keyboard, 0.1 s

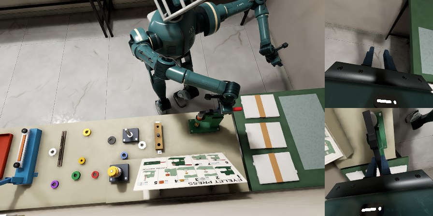R 255 906 371, 0 100 0, -8 0 100, 14. L 746 1075 781, 73 68 3, 4 0 -100, 28. Base. Camera 1159, -4 92 39, 100 5 0

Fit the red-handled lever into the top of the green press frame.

R> f5 x5
